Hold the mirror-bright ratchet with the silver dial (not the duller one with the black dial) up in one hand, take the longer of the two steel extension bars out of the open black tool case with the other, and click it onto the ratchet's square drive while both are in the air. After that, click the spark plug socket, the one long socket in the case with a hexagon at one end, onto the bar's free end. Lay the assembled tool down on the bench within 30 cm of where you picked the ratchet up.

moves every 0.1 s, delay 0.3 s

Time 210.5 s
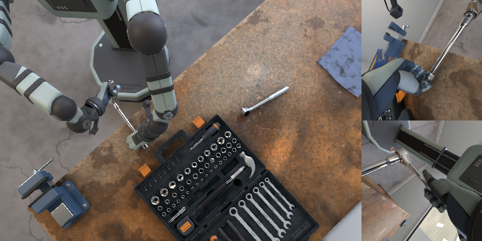C583 R452721299586547520464528589000t552583564i519538550m505535544r490534539e373671310 L462742260506600499588495547015t514476604i519447604m504449605r490451602e480641316

R499499502500499501500
R499499502500499501500
R499499502500500501500
R499499502500500500500
R499499502500499500500
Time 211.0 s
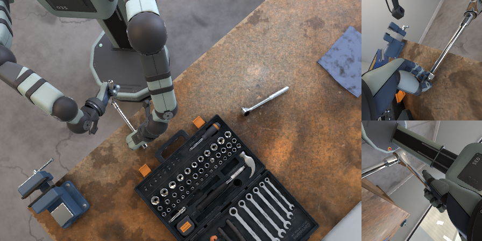C583 R451722299585549521464523590000t553582565i519537550m504536544r490534539e374671310 L461742261506600499588495547015t514476604i519447604m504449605r490451602e480641316

hold
hold
hold
hold
hold
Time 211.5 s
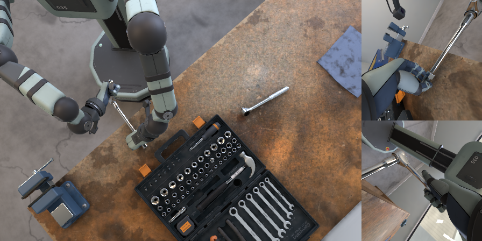C583 R451722300584549522464521591000t553582565i519537550m504536544r490534539e375671310 L461742261506600499588495547015t514476604i519447604m504449605r490451602e480641316

R498499503499500500500
R497499504
R496498505
R496498505
R497499505 Lt503468485
R497499505499499500500
hold
